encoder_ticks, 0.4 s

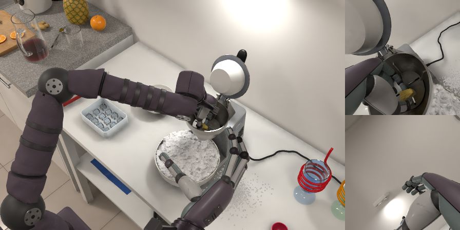R joints -9 -57 10 132 26 12 41, 337 -181 606, 59 81 1, 77 -57 29, 114, tips 15 -24 137, 21 109 141, 4 109 141, -13 110 136, -28 111 118. L joints 6 39 41 95 -71 60 69, 662 50 190, -17 -2 -98, -98 -11 17, 4, tips 15 -27 139, 15 -58 140, 6 -35 77, -9 -32 67, -22 -32 60. Torso joints 522. Camera 6 -438 1175, 47 46 -75, 68 -73 -1
1945,1396,2166,3546,2341,2181,2516,114,15,-24,137,21,109,141,4,109,141,-13,110,136,-28,111,118,2116,2494,2516,3131,1240,2730,2836,4,15,-27,139,15,-58,140,6,-35,77,-9,-32,67,-22,-32,60,522

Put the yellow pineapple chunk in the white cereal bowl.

1945,1396,2166,3546,2341,2182,2516,114,15,-24,137,21,109,141,4,109,141,-13,110,136,-28,111,118,2124,2424,2511,3223,1152,2673,2930,0,16,-37,137,16,-47,137,7,-35,70,-9,-33,61,-22,-33,55,522
